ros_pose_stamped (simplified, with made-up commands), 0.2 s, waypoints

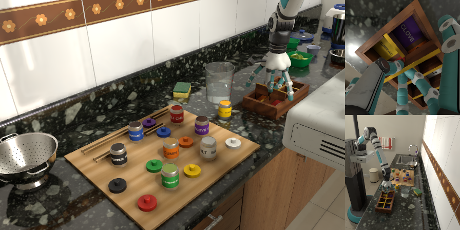R 486 -366 936, 0 -1 -100, 1 -100 1, 4, tips 0 -9 146, 89 -29 145, 6 8 146, -6 8 146, -89 -29 145. Base. Camera -30 664 1463, 63 -60 -50, -70 -71 -3
pose: {position: {x: 0.4860, y: -0.3664, z: 0.9357}, orientation: {x: 1.000, y: 0.007, z: 0.002, w: 0.004}}
gripper: {position: 0.0038}
thumb: {thumb_x: 0.0000, thumb_y: -0.0092, thumb_z: 0.1461}
index: {index_x: 0.0890, index_y: -0.0289, index_z: 0.1450}
middle: {middle_x: 0.0059, middle_y: 0.0084, middle_z: 0.1462}
ring: {ring_x: -0.0058, ring_y: 0.0085, ring_z: 0.1464}
little: {little_x: -0.0893, little_y: -0.0288, little_z: 0.1446}
base: {forward: 0.0000, left: 0.0000, turn_left: 0.000}

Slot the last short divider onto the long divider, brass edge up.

pose: {position: {x: 0.4857, y: -0.3655, z: 0.9350}, orientation: {x: 1.000, y: 0.014, z: -0.004, w: 0.005}}
gripper: {position: 0.0148}
thumb: {thumb_x: 0.0000, thumb_y: 0.0171, thumb_z: 0.1266}
index: {index_x: 0.0893, index_y: -0.0289, index_z: 0.1451}
middle: {middle_x: -0.0091, middle_y: -0.0126, middle_z: 0.1272}
ring: {ring_x: 0.0062, ring_y: -0.0125, ring_z: 0.1294}
